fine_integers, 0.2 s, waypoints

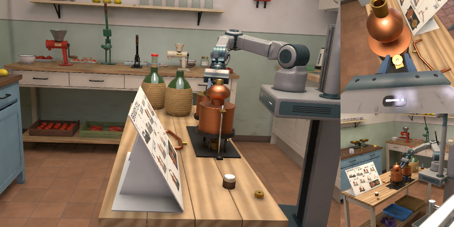R 434 209 973, 10 69 -72, 99 -14 0, 37. Base. Camera 543 1585 1231, 5 -97 -25, -100 -7 5
43439,20857,97267,-19148,-16596,-7729,3652,0,0,0

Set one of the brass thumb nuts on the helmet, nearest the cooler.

43455,20844,97243,-19203,-16604,-7617,3653,-5,0,5
